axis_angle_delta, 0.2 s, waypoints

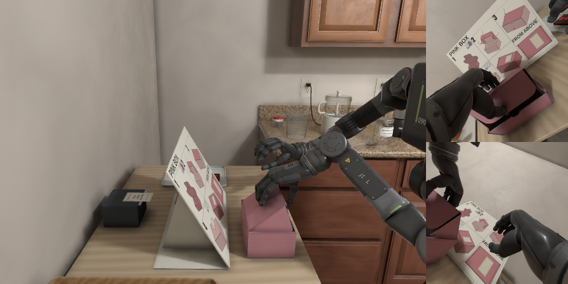R 496 -159 166, 81 37 -45, 34 32 88, 30, tips 15 24 124, 21 69 125, 4 70 126, -12 70 122, -27 72 109. L 491 38 123, 21 -2 -98, -97 10 -21, 55, tips 15 -11 124, 21 -81 126, 4 -81 125, -12 -82 122, -28 -84 110. Base. Camera 652 835 540, 1 -96 -29, -100 -1 0

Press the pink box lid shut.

right position: 0.0 -0.7 0.1; rotation: 0.03 0.76 0.65 0.1; gripper: 2.7; thumb: 0.0 0.2 0.0; index: 0.0 -0.1 0.0; middle: 0.0 -0.2 0.0; ring: 0.0 -0.3 0.0; little: 0.0 -0.1 0.0
left position: -0.5 0.1 -1.4; rotation: -0.15 -0.99 0.03 3.7; gripper: 5.7; thumb: 0.0 0.2 0.0; index: 0.0 -0.3 -0.1; middle: 0.0 -0.3 0.0; ring: 0.0 -0.2 0.0; little: 0.0 -0.3 0.0
base: 0.0 0.0 0.0
